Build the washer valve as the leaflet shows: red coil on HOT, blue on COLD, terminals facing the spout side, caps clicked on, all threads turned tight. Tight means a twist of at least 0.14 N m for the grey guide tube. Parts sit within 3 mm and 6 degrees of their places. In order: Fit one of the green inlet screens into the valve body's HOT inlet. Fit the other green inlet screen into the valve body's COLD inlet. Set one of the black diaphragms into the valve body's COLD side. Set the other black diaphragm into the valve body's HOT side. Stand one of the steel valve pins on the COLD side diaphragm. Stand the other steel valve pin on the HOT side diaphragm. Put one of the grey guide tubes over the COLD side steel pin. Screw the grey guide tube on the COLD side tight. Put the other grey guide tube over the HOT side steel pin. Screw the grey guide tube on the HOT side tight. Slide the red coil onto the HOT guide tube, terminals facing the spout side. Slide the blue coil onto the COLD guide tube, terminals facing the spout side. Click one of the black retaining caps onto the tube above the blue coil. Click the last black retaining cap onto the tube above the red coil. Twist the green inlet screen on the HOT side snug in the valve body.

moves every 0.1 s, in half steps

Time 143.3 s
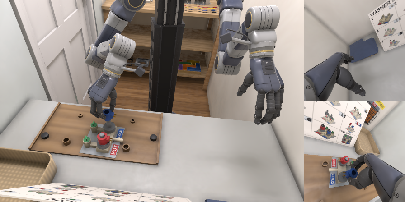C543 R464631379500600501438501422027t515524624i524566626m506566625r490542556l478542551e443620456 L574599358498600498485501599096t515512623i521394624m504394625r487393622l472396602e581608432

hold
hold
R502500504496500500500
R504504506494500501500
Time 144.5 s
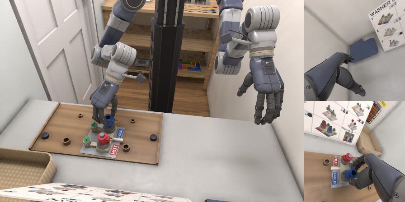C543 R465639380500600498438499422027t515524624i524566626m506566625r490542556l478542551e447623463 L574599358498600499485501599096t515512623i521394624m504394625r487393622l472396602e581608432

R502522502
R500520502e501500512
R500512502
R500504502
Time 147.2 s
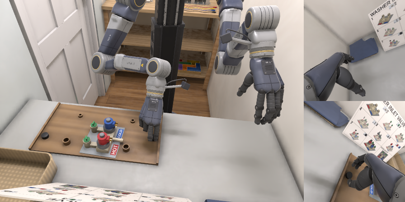C543 R508650374500600500482500402042t515518624i524576626m506575625r490540566l479539559e452622445 L574599358498600498485501599096t515512623i521394624m504394625r487393622l472396602e581608432

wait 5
R498500502
hold
hold
hold
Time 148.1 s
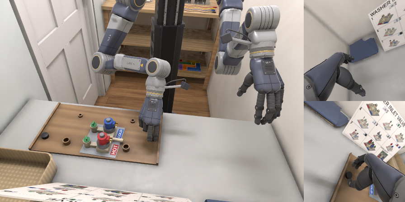C543 R508650374500600500482500402042t515518624i524576626m506575625r490540566l479539559e452622446 L575599358498600499485501599096t515512623i521394624m504394625r487393622l472396602e581608432

R498510502t500505500i500494500m500495500e494498501
R496520502
R496526502t500505500i500494500m500495500
R498524504t500504500i500494500m500495500
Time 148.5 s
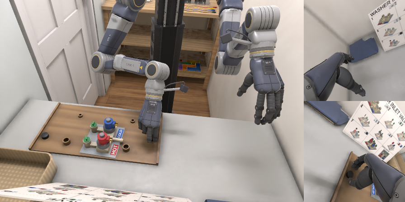C543 R507654374500600500482500402032t515523624i524570626m506571625r490540566l479539559e452622447 L575599358498600499485501599096t515512623i521394624m504394625r487393622l472396602e581608432

R500518502t500504500i500494500m500495500
R500510502t500504500i500494500m500495500
R500504502t500505500i500493500m500495500
R500502502t500505500i500493500m500495500
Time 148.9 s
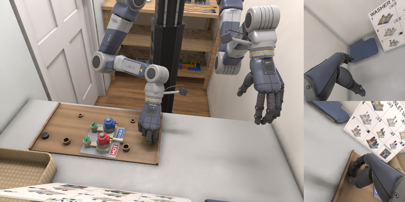C543 R507657374500600500482500402022t515527625i524564626m506564625r490540566l479539559e452623449 L575599358498600499485501599096t515512623i521394624m504394625r487393622l472396602e581608432

Rt500500499i500499499m500495500
Rt500502499i500497499m500499500
Rt501511498i499492498m500497499r500500499l500500499
R500498502t502519495i498489497m500494497r500500497l500500498
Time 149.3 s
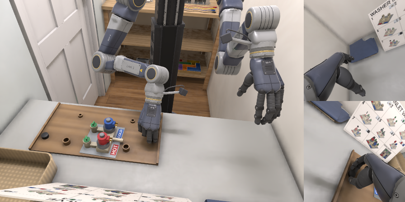C543 R507657374500600500482500402020t515527624i524562626m506562625r490540565l479539559e452623449 L575599358498600499485501599096t515512623i521394624m504394625r487393622l472396602e581608432

R500492502l501500497
R500480502t502518495i498489497m500493497r500500497
R496454502r500500497l501501497
R488432505i498489496r500500497e488484473
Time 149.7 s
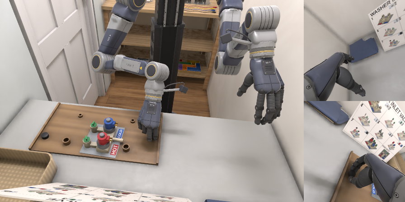C543 R507652374500600500482500402018t515528624i525561626m506562625r490540562l479539556e452622447 L575599358498600499485501599096t515512623i521394624m504394625r487393622l472396602e581608432

R472420506r500500497l500500498e480480474
R455420508r500501497l500500498e473480486
R433436510t502520494i498489496m499492496l500500498e467486511
R417456513t503522493i497488496m499491496l500501498e463492535
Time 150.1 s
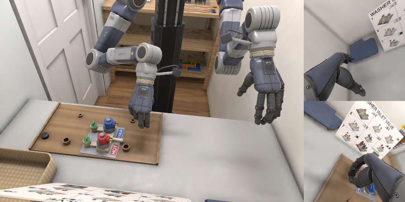C543 R497636375500600500482500402018t515528624i525561626m506561625r491540558l479540553e446619446 L575599358498600499485501599096t515512623i521394624m504394625r487393622l472396602e581608432

R409476514t503523493i497487496r499501498e463496555
R405490514l500501499e468498567
R405498514r500501499l500501499e474498570
R409502514e480496566
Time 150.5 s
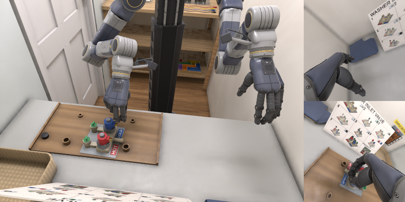C543 R476633378500600500482500402017t515529624i524561626m506561625r490541556l478541552e439618460 L574598358498600499485501599096t515512623i521394624m504394625r487393622l472396602e581608432

R429504510r500502499l500501499e486496551
R453506508e493498533
R476504504e495500516
R492502503
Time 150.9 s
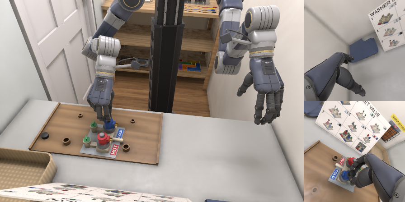C543 R465634379500600500483500402017t515529624i524561626m505561625r490543556l478542551e437618468 L574599358498600499485501599096t515512623i521394624m504394625r487393622l472396602e581608432

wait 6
R502498502
hold
hold
R500504504498500500500
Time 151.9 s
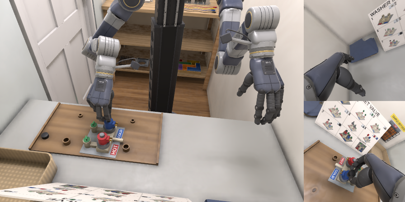C543 R465635379500600500482500402017t515529624i524561626m506561625r490543556l478542551e437618468 L574599358498600499485501599096t515512623i521394624m504394625r487393622l472396602e581608432

R500508504496500498500
R502510504
R500508502
R500508502
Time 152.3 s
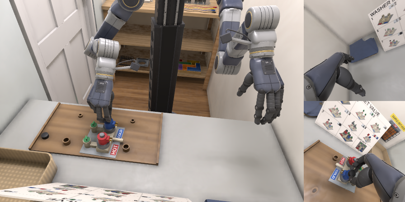C543 R465637380501600499482499402017t515529624i524561626m505561625r490543556l478542551e439619471 L574599358498600499485501599096t515512623i521394624m504394625r487393622l472396602e581608432

R502510502
R502510502
R500510502
R500512504
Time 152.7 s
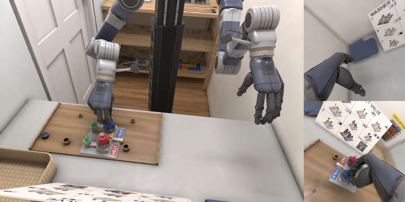C543 R465639379501600498482498402017t515529624i524561626m505561625r490543556l478542551e440619472 L574598358498600498485501599096t515512623i521394624m504394625r487393622l472396602e581608432

R500514504
R500516502
R500516502
hold
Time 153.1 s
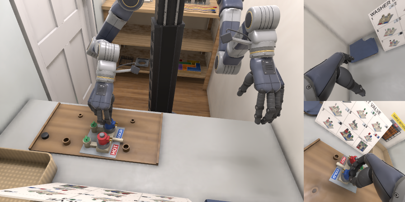C543 R465639380501600498482498402017t514529624i524561626m505561624r490543556l478542551e441620473 L575598358498600498485501599096t515512623i521394624m504394625r487393622l472396602e581608432

hold
R500508502
R500504502
R500500502
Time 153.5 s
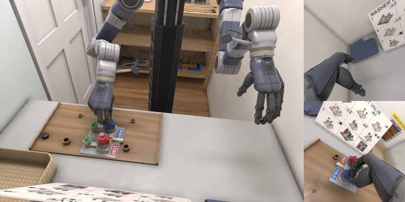C543 R465639380501600498483498402017t514529624i524560626m505561624r490543556l478542551e440620473 L575599358498600499485501599096t515512623i521394624m504394625r487393622l472396602e581608432

R500496502
hold
hold
Rt502515496i498491497m500495498
R500498502500498500500t501505499i499497499m500498499
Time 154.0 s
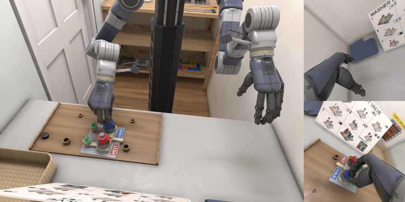C543 R465639380501600499483499402017t515528625i524561626m505561624r490543556l478542551e440620472 L574598358498600498485501599096t515512623i521394624m504394625r487393622l472396602e581608432

Rt500499500i500501500m500501500
R500496504t500498500i500502500m500502500
R500490504t500497500i500503500m500503500
R496482502t500496500i500504500m500504500
